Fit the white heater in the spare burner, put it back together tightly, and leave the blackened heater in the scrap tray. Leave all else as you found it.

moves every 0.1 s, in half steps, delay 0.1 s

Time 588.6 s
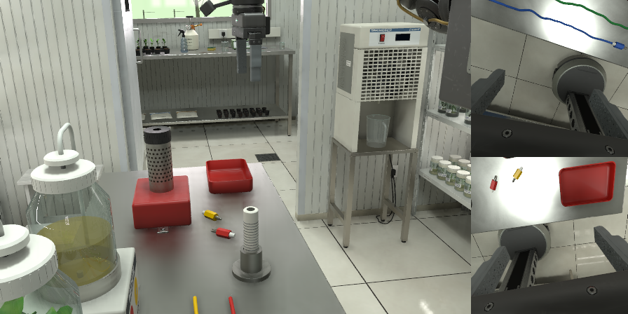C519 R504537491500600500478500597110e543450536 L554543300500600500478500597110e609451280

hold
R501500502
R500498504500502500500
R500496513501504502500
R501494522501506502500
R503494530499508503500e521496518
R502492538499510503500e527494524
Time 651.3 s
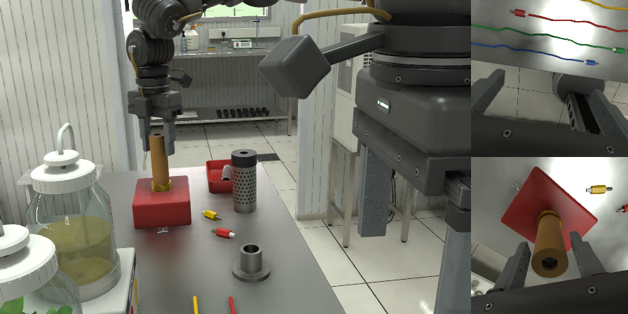C519 R455573474500600500586500449052e512485495 L527543312500600500492500600110e578451284

R522414502500492500500
R545430503500484500500
R574454506500476500500
R595476508499468498500
R607498509499464498500
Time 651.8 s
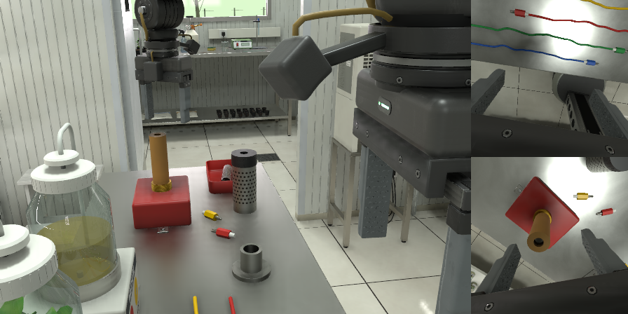C519 R463555475499600500591501458080e516471504 L527543312500600500492500600110e578451284

R608514506502464499500
R604528503500464500500
R601538503499464498500
R591548506499468498500
R578554506501474497500
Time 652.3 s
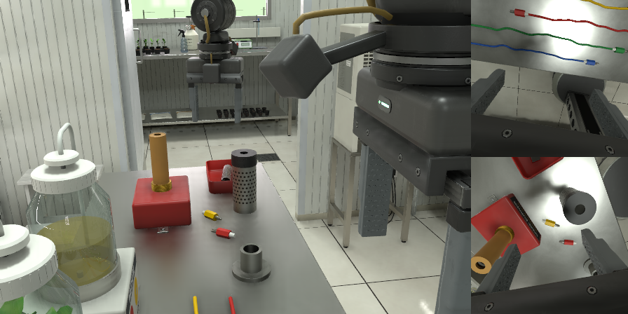C519 R489559476499600500599501489080e523468524 L527543312500600500492500600110e578451284

R552550504499482498500
R525538500499492498500e497518504
R509522500
hold
hold
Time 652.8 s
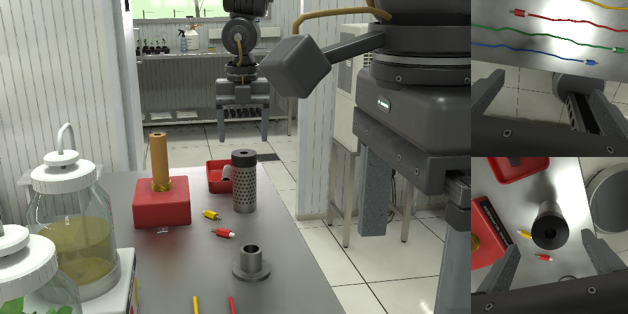C519 R501570477500600500600500502080e524473528 L527543312500600500492500600110e578451284

hold
hold
R501516502
R501536502
R501562502
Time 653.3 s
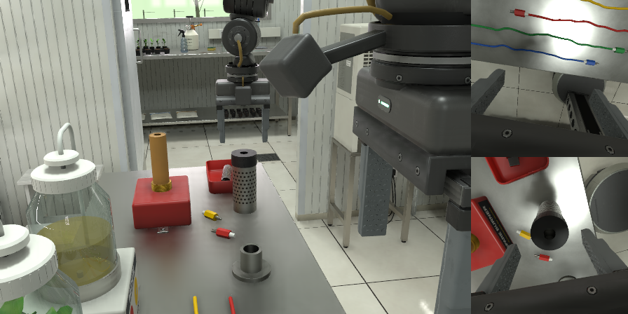C519 R501570478500600500600500502080e523474528 L527543312500600500492500600110e578451284

R500576500
R500570500
R500550500500500500467
R500526500
hold
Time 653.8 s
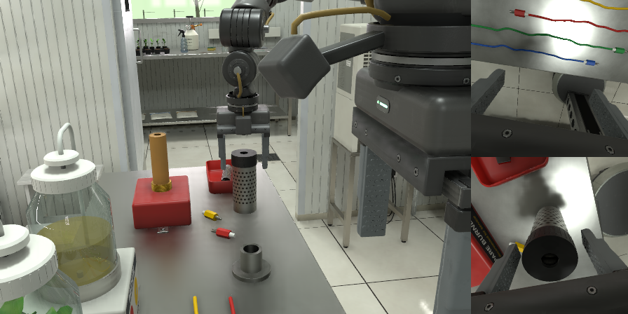C519 R501586478500600500600500502074e520485526 L527543312500600500492500600110e578451284

hold
hold
hold
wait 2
R500484500
R500462500
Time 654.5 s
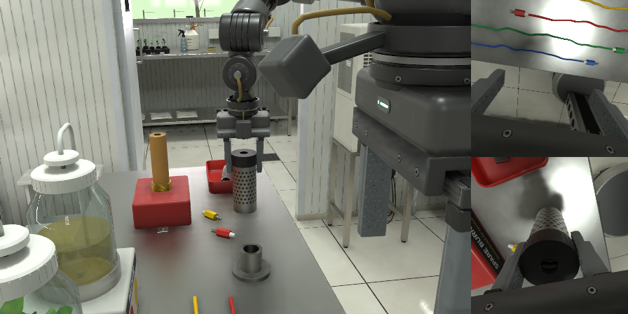C519 R501587478500600500600500502055e520486526 L527543312500600500492500600110e578451284

R493430499500498500500e513448502
R486406499500496500500e517430498
R470394498500492500500
R455396497500490500500
R436400495500488500500
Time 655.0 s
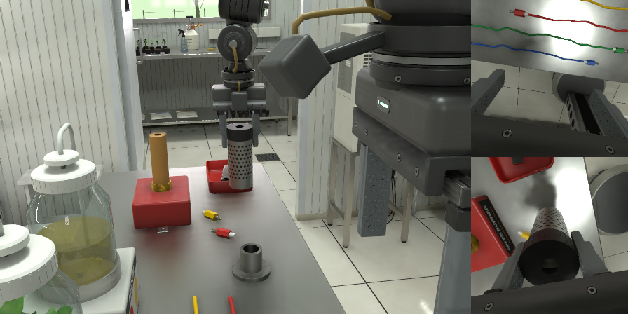C519 R498570478500600500600500505055e523473527 L527543312500600500492500600110e578451284

R427408496500488500500
R418414496501488502500
R416422495501488502500
R409430494501488502500
R403438493500490500500
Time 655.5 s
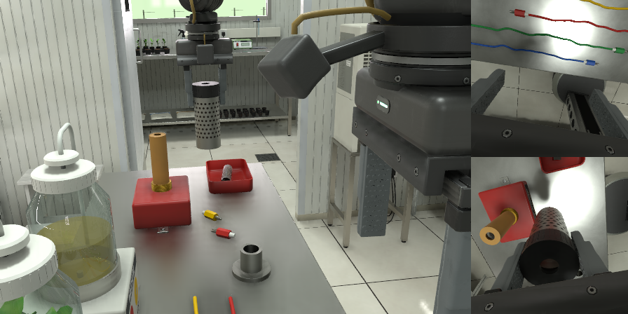C519 R480547476500600500599500515055e524461517 L527543312500600500492500600110e578451284

R401454494500490500500
R404470495501492502500
R430496497
R461514498501498502500
R485516501
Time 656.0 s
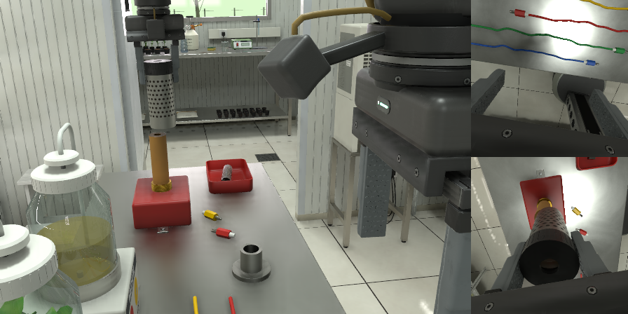C519 R457537474500600500597500523055e518462492 L527543312500600500492500600110e578451284

hold
hold
hold
hold
R500500500
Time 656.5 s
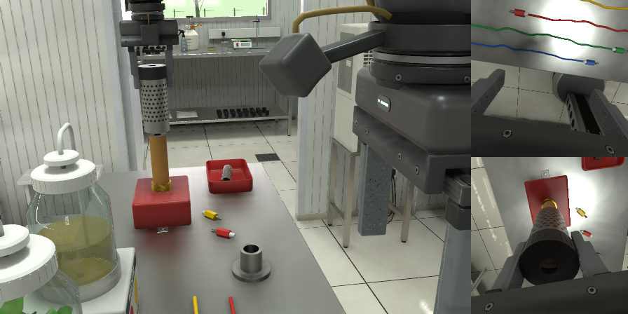C519 R455539474500600500597500523055e517464489 L527543312500600500492500600110e578451284

hold
R502510504
R501518502
R501528502500496500500
R500532500500488500500
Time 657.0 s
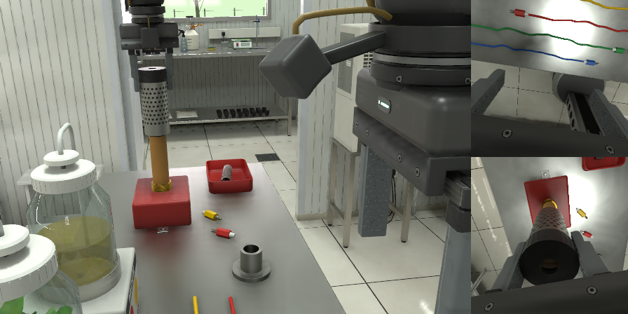C519 R455541475500600500597500523055e517465490 L527543312500600500492500600110e578451284

R500540500500478500500
R500546500500470500500
R501554502500464500500
R501552502500462500500
R500546500500466500500
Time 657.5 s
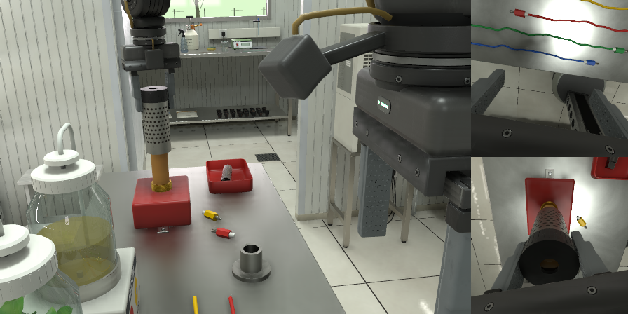C519 R455552475500600500591500542055e515470493 L527543312500600500492500600110e578451284

R500544500500472500500
R500546500501484502500
R502548499
R502544499
R501536502
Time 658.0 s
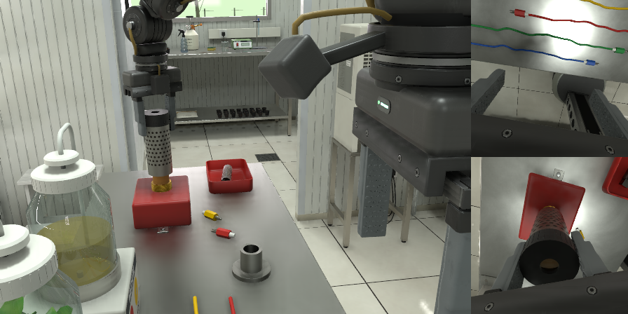C519 R455564474500600501581500559055e514476494 L527543312500600500492500600110e578451284

R501528502
R500520500
R500512500
hold
hold
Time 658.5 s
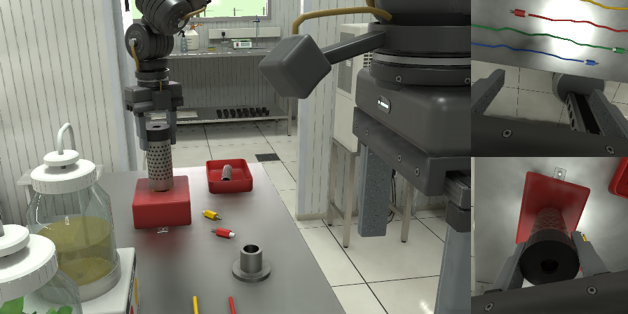C519 R455571474500600500581500559055e513480494 L527543312500600500492500600110e578451284

hold
R501502502500546500500
R501502502500592500500
R501502502500618500500
R501502502500620500500
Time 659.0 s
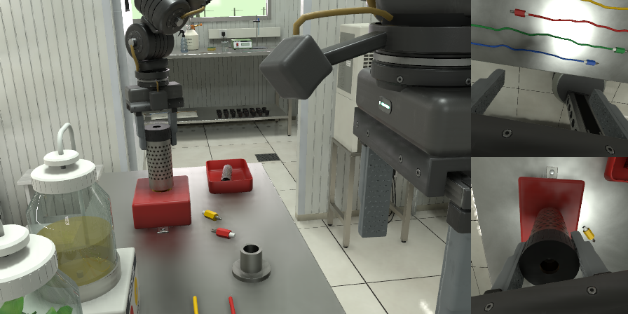C519 R455571474500600500595500532055e512481495 L527543312500600500492500600110e578451284

R499502503500620500500
R499502503500622500500
R499502503500620500500e498516505
R499502503500622500500e499508503
R499502503500620500500e500504504
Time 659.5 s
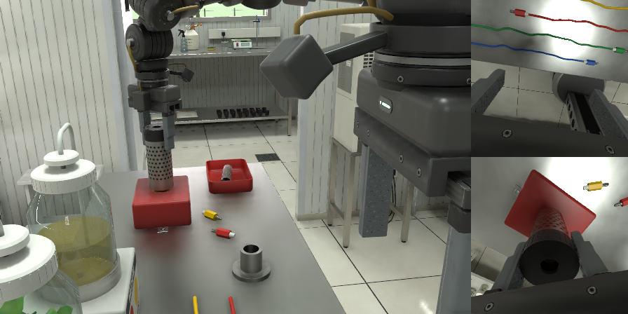C519 R455571474500600500576500434055e511487495 L527543312500600500492500600110e578451284

R499502503501620502500e500500500
R499502503501620502500e500502504
R499502503501622502500e500498500
R499502503501620502500e500498500
R499502503501620502500e500500500
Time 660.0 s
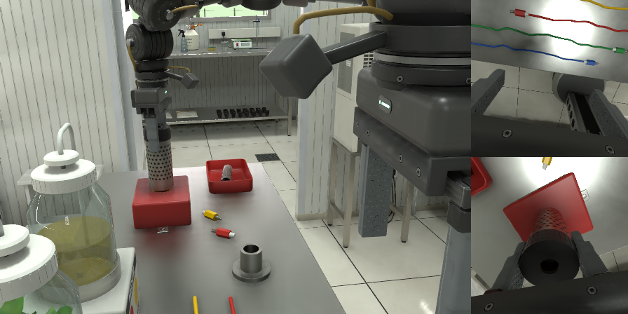C519 R455571474500600500482500402055e511488496 L527543312500600500492500600110e578451284

R499502503502620499500e499506498
R499502503502618499500e500502500
R499502503502620499500e500498496
R500502504502620499500e500498496
R500502504502620499500e500500500
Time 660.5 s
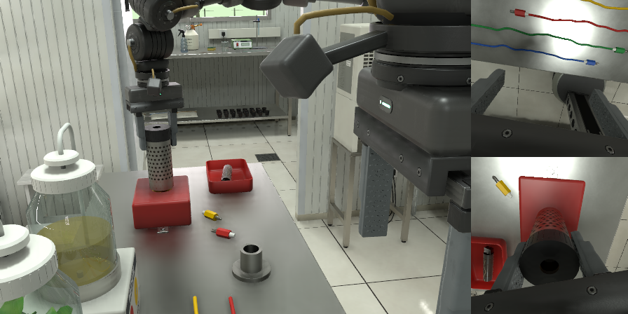C519 R455571474500600500406500467055e511488496 L527543312500600500492500600110e578451284

R500502504502620499500e500500500
R500502504502620499500e500502500
R500502504500618500500e499502494
R499502503500620500500e500500500
R499502503500620500500e500500500
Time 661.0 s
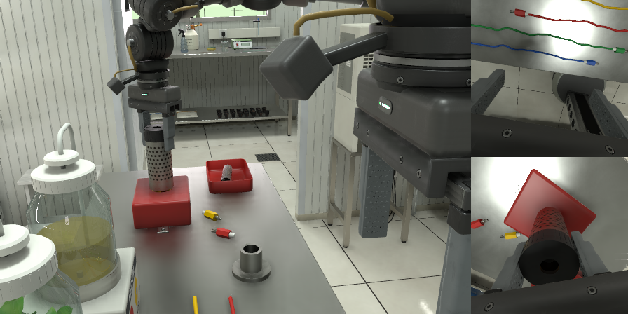C519 R455571474500600500424500565055e511488496 L527543312500600500492500600110e578451284

R499502503500618500500e500500500
R499502503500620500500e500502500
R499502503500622500500
R499502503500612500500
R499502503500572500500
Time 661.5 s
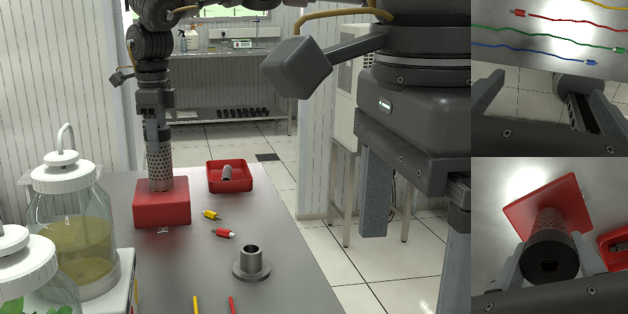C519 R455571474500600500518500598055e511488496 L527543312500600500492500600110e578451284

R499502503500530500500
hold
hold
R500500500500500500500
hold
hold
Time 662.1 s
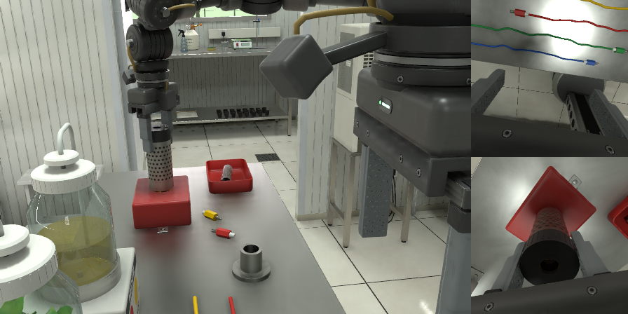C519 R455571474500600500549500587055e511490496 L527543312500600500492500600110e578451284

hold
R500498500500500500500
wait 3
R500500500500500500511
R501500502500498500500
R501502502500488500500
R501502502500450500500e502482499
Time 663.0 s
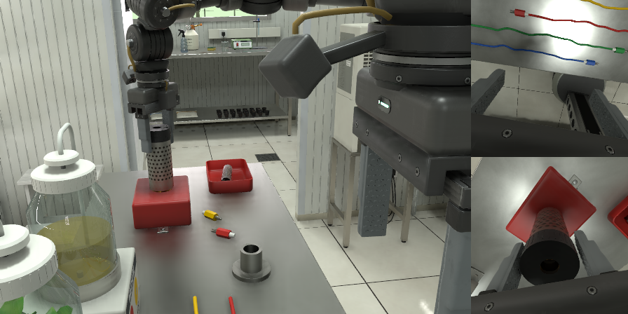C519 R455571474500600500549500587066e511490496 L527543312500600500492500600110e578451284

R500502500500408500500
R500498500500384500500
R503500501500382500500
R501498502500382500500
R501500502500382500500
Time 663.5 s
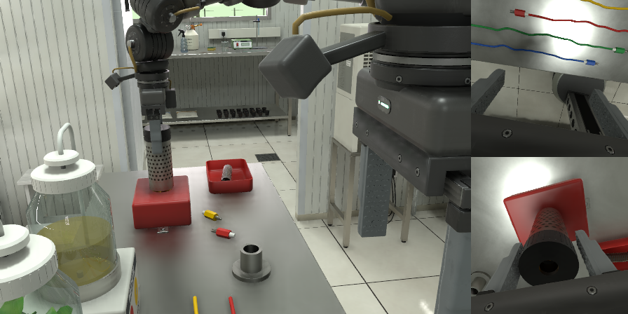C519 R455571474500600500477500597066e512486496 L527543312500600500492500600110e578451284

R500500500500382500500e501492497
R500500500500380500500
R500500500500380500500e499504498
R500500500500380500500e499506498
R500500500500382500500e499504498
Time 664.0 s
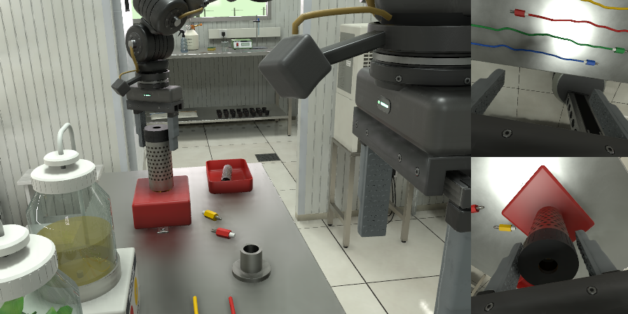C519 R455571475500600500404500530066e512483495 L527543312500600500492500600110e578451284

R500500500500380500500e499502498
R500500500500382500500
R500500500500380500500e499502498
R500498500500380500500
R500500500500380500500e500502500
